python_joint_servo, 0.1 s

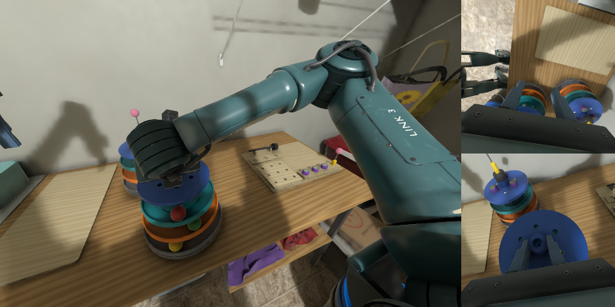R joints 119 17 -102 119 -112 83 105, 453 -11 213, 71 0 -70, 0 -100 0, 33. L joints 133 42 -109 83 -60 105 130, 461 252 331, 0 -1 -100, 100 0 0, 54. Torso joints 273. Base. Camera 113 -33 463, 78 -31 -54, -37 -93 0
right.servo_j([2.081, 0.305, -1.786, 2.084, -1.952, 1.448, 1.835])
right.gripper.move(0.033)
left.servo_j([2.328, 0.742, -1.894, 1.457, -1.046, 1.834, 2.265])
left.gripper.move(0.054)
torso.move(0.273)
base.move(0.000, 0.000, 0.000)

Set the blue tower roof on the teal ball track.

right.servo_j([2.077, 0.306, -1.789, 2.088, -1.957, 1.447, 1.836])
right.gripper.move(0.025)
left.servo_j([2.328, 0.742, -1.894, 1.458, -1.046, 1.833, 2.265])
